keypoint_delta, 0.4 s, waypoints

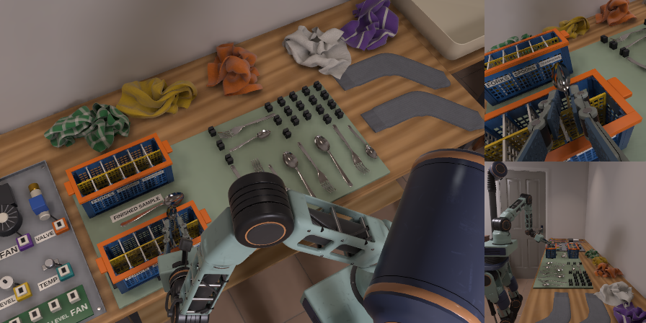R -140 1158 504, -21 46 86, 97 -3 25, 16. Base. Camera 2134, 2 86 51, 100 -2 0

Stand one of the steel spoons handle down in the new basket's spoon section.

R502496492504500501495500499 B500500500
